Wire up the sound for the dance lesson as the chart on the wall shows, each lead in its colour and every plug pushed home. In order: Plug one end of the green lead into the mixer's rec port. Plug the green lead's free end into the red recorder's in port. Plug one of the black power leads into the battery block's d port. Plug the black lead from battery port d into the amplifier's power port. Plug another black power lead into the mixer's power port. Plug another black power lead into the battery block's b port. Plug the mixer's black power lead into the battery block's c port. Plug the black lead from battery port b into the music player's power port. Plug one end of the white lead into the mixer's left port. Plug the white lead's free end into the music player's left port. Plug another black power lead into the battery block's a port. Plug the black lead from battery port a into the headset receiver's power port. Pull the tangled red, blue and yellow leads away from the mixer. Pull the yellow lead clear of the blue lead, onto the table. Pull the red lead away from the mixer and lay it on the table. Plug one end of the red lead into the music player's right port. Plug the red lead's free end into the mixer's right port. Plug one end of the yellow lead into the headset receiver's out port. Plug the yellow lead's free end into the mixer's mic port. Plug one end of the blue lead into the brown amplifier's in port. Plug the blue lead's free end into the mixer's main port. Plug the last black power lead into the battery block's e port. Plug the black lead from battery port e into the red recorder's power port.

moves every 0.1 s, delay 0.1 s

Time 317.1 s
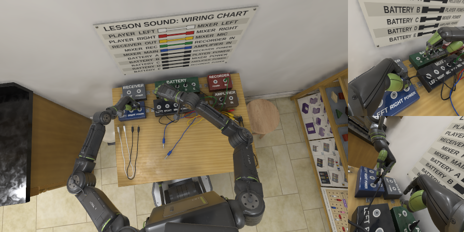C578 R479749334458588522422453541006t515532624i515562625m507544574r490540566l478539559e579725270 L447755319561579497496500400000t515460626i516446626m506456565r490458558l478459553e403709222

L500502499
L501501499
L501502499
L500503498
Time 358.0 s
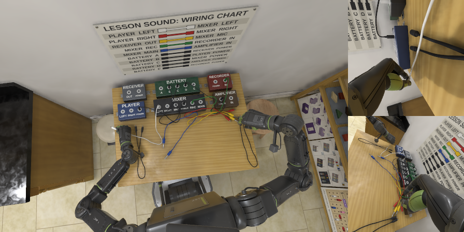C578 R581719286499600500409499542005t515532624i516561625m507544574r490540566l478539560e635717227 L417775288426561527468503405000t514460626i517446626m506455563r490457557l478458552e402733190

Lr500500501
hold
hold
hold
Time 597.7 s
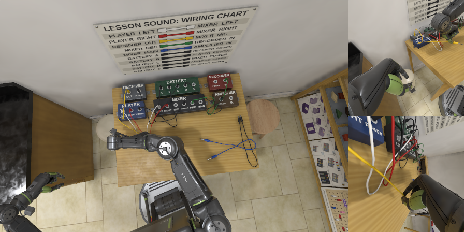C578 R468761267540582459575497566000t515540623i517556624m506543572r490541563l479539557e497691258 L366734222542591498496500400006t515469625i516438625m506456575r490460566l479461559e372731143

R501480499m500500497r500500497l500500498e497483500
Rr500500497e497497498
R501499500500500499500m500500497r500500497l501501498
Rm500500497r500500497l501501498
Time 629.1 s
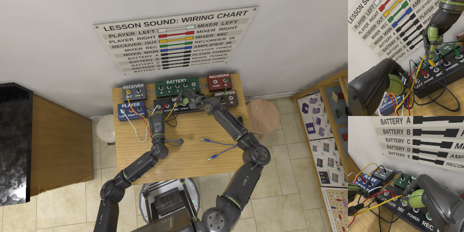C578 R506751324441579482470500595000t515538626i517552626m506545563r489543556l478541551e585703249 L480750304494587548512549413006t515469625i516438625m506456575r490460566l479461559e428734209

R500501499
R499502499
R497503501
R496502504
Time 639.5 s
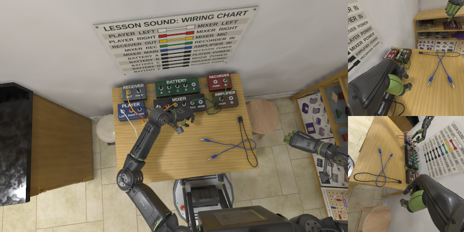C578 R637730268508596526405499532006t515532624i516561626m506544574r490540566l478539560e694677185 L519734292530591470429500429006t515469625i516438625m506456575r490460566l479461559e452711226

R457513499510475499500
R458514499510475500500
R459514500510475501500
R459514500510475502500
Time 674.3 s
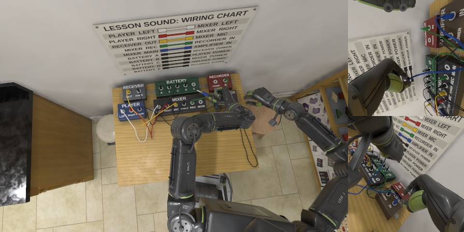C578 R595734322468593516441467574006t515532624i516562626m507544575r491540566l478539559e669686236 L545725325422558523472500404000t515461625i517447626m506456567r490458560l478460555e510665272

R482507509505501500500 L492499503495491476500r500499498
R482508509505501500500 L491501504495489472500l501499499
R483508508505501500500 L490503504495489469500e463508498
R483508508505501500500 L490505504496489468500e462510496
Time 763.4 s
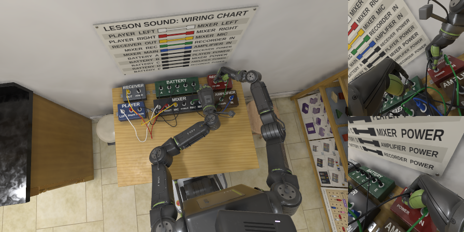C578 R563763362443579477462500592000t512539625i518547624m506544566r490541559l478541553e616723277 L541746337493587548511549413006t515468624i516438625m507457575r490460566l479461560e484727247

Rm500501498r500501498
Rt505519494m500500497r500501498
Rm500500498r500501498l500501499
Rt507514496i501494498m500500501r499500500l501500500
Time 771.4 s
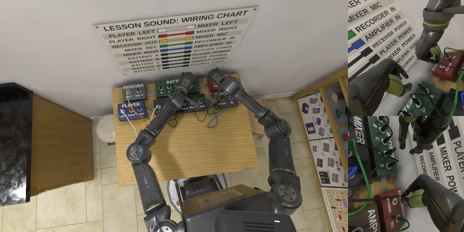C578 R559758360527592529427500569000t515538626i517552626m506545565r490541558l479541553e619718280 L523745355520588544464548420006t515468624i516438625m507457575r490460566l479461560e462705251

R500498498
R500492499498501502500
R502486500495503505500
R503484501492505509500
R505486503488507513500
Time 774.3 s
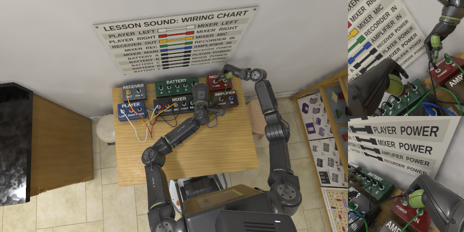C578 R566755362443579477463500593000t515538626i517552626m506545566r490542559l478541553e620722277 L537746341500587549500549413006t515468624i516438625m507457575r490460566l479461560e476724247

R499500497 L512499487500490500500e516494507
Re501498501 L505499493500494500500e509494506
R499499498
L500499498
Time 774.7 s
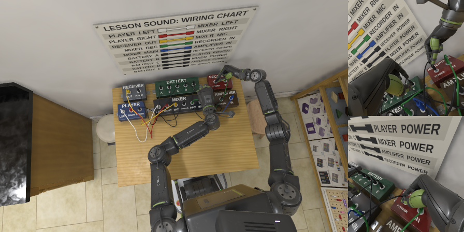C578 R565756361443579477463500593000t515538626i516552626m506545566r490542559l478541553e621722277 L541746337494587548512549413006t515468624i516438625m507457575r490460566l479461560e483724249

hold
hold
hold
R501500501
R501501502
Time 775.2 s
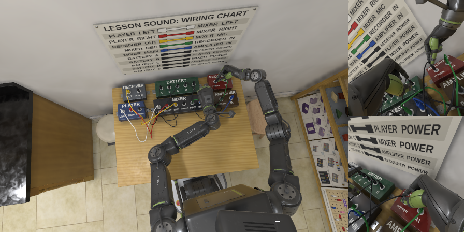C578 R565756361443579477463500593000t515538626i516552626m506545566r490542559l478541553e621722277 L541746337494587548512548413006t515468624i516438625m507457575r490460566l479461560e483724249

R500500501
R500501499
R500502498
R499503499
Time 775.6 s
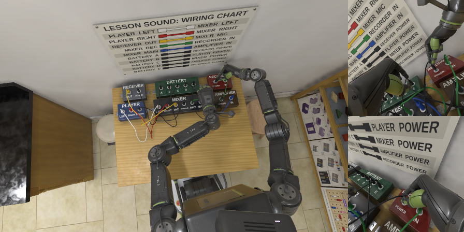C578 R566757362443579477463500593000t515538626i516552626m506545566r490542559l478541553e620722277 L541746337494588548512548413006t515468624i516438625m507457575r490460566l479461560e483724249

R498502501
R498503502
R499503501
Rm500499501r500499501l501500501
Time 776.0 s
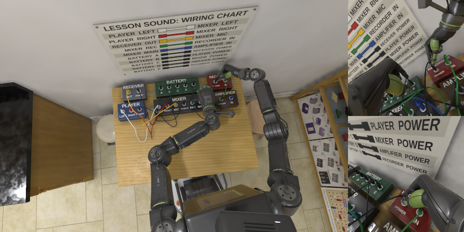C578 R565758363442579477463500593000t515538626i517552626m506545566r490542559l478541553e618721278 L541746337494587548512548413006t515468624i516438625m507457575r490460566l479461560e483724249

hold
Rm500500502
Rr500500501
hold
R500502498
R501504498
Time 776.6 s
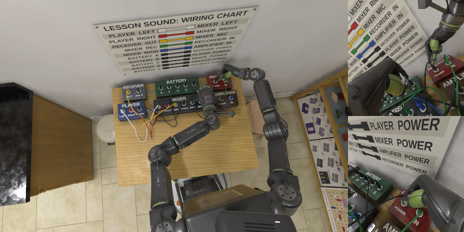C578 R565758364442579478463500593000t515538626i517552626m506544568r490541560l479541554e618721278 L541746337494587548512548413006t515468624i516438625m507457575r490460566l479461560e483724249

R502506498
R502507497l500499501
R502507497
R501507497
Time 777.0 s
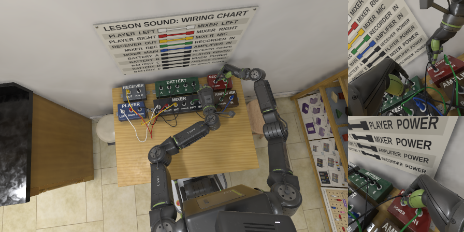C578 R566759364442578478463499593000t515538626i517552626m506544568r490541560l479540555e618721278 L541746337494587548512548413006t515468624i516438625m507457575r490460566l479461560e483724249

hold
R500506497
hold
hold
R500508497
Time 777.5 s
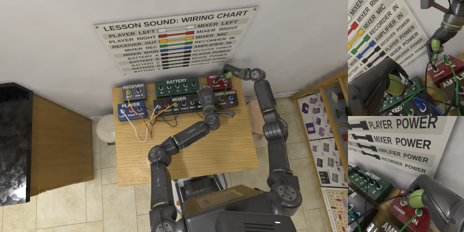C578 R566759364442578478463499593000t515538626i517552626m506544568r490541560l479540555e618721278 L541746337494587548512548413006t515468624i516438625m507457575r490460566l479461560e483724249

R500511496
R500512495
R500514495
R500515496 L499499500
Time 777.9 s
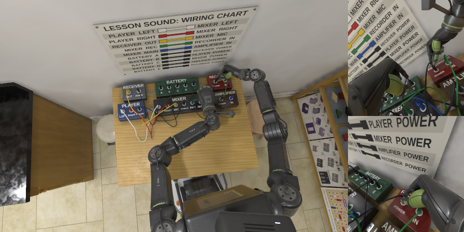C578 R566760363442578478463499593000t515538626i517552626m506544568r490541560l479540555e618722278 L541746336494587548512549413006t515468624i516438625m507457575r490460566l479461560e483724249

R501515497
R500512497
Rt500511497i501492497
Rt500513496i502491496m500500499r500500499l500501499
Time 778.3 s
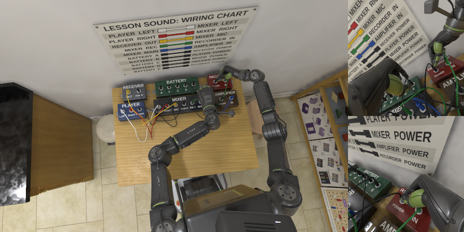C578 R567762364442578478464499593000t516541625i517549625m506544568r490541560l479540555e617722278 L542746337494588548512548413006t515468624i516438625m507457575r490460566l479461560e483724249

Rt500515496i502489496
R498505496t500506498i500498499m500499500r499500500 L498497498
R498503496t501511496i501492497 L495492496499501500500
R498501496t501509497i501494498 L489487492498503500500
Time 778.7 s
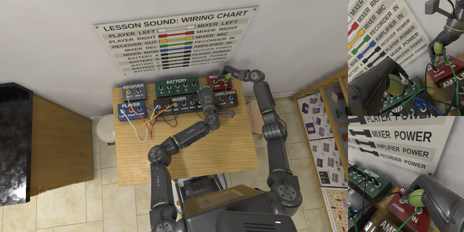C578 R567762363442579478463499593000t514540625i517551625m506544568r490541560l478541554e617722278 L541745336494588548511548413006t515468624i516439625m507457575r490460566l479461560e483724249

R498500497t501503498i500500499m500500502r500500502l501500501 L483484487497505500500
Rt501493499i499509500m500500505r501499504l501498503 L477484482496506500500
R497499496t501488499i498514500m500500506r500499505l500499502 L470484477495507500500e462494491
R499497497i498515500r500499503l500500502 L466484474494508500500e456491488
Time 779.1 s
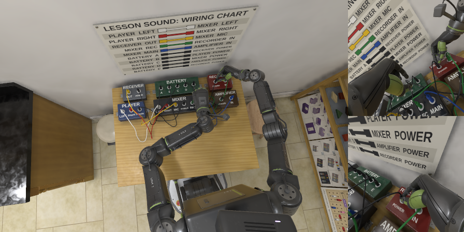C578 R567762363443579478463500593000t515538624i517554625m506543571r490541563l479539556e617722278 L533739330497590544505544410006t515468624i516438625m507457575r490460566l479461560e473723247

R503493499i498511500r500500502l500500502 L463484472494509500500e454489484
R507488501i499503500 L463486470493510500500
R510484503r500500501 L463486470493510500500
R511481501t500503500i501496500l501500501 L463487470492510501500
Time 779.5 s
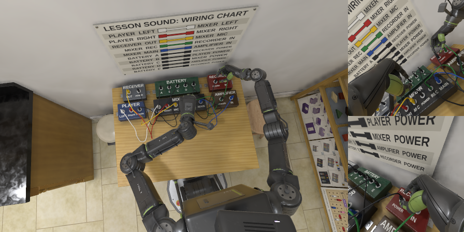C578 R568759364443579477463500593011t515529624i515567625m507543574r490540566l478539558e618721278 L518733318503594535492535407006t515468624i516439625m507457575r490460566l479461560e453719240

R510477495500498499500i501496500 L462488470492510501500
R510475487501494498500t500502500i500498500 L462489471493510501500
R515471478502490498500t500499500 L462489470493510501500e464479468
R521468469502487497500t500502499i500497499 L462489470493510502500
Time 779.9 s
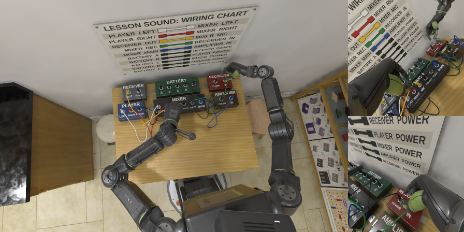C578 R573750361446580475458500591007t515531624i515564625m507543574r490540566l479539559e623719278 L502728305506597525478526406006t515468624i516439625m507457575r490460566l479461560e436713228

R526467462502484496500t500508498i501492498m500500498r500500498l500500499 L461490470493510502500
R529468458502481496500t501513496i502487496m500500497r500500497l500500497 L462491470492511502500
R530469456503480496500t501511497m500500497r500500497e531487488 L462490471493510502500
R530470456504480496500t500494502i499506502m500500502r500500501l500500502 L463490472493510503500
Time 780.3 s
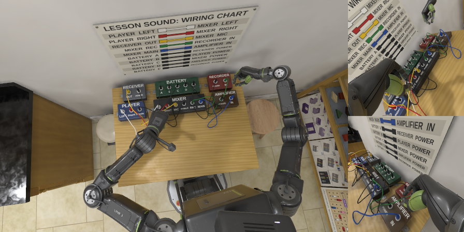C578 R585736344458584466437500578000t516540621i517554622m507543572r490540564l479539557e637716273 L485724291505599514462515409006t515468624i516439625m507457575r490460566l479461560e423703212

R531472455503480497500t499495502i499505502m500500501r500500501l500500502 L463491472493510503500
R530473456503480497500t499492503i499507503m500500502r500500502 L465492473494509503500
R528475459504482497500l500500501 L470494476495508502500
R525479463504484498500 L475494480495507502500
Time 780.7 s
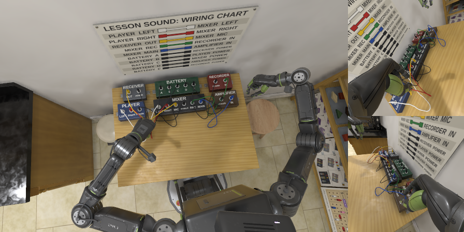C578 R599725325474589462417500556003t515534624i516560625m507543573r490540565l479539559e650711265 L470721279502600505450506414006t515468624i516439625m507457575r490460566l479461560e416696197

R519483471502487499500t500499500 L480495485496505502500
R513488480501490499500 L486496489497503502500
R507494489
L498499498
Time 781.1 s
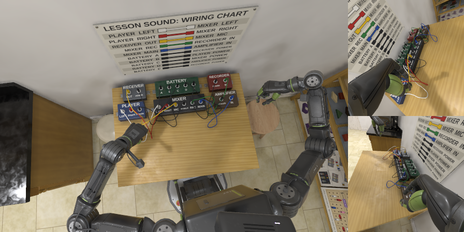C578 R607719314483591462409500542005t515532624i516561626m507543574r490540566l478539559e656707260 L462719273500600500444500417006t515468624i516439625m507457575r490460566l479461560e415693190

hold
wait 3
L500500499
hold
hold
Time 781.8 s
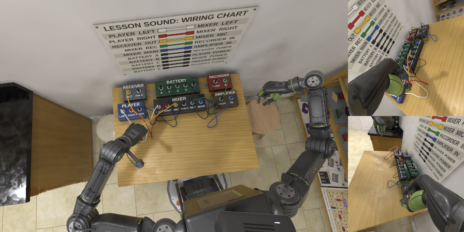C578 R607719314483591461409500541005t515532624i516561626m507543574r490540566l478539559e657707260 L462719273500600500444500417006t515468624i516439625m507457575r490460566l479461560e415693190

hold
hold
hold
hold
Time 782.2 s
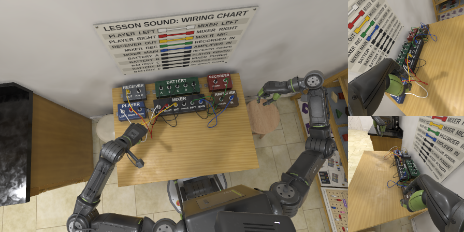C578 R607719314483591461409500541005t515532624i516561626m507543574r490540566l478539559e657707260 L462719273500600500444500417006t515468624i516439625m507457575r490460566l479461560e415693190

hold
hold
hold
hold
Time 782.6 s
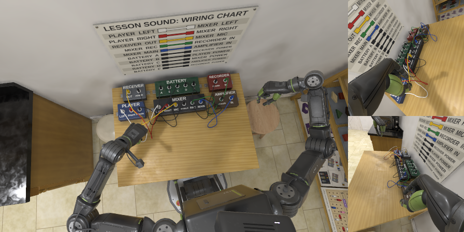C578 R607719314483591461409500541005t515532624i516561626m507543574r490540566l478539559e657707260 L462719273500600500444500417006t515468624i516438625m507457575r490460566l479461560e415693190

done
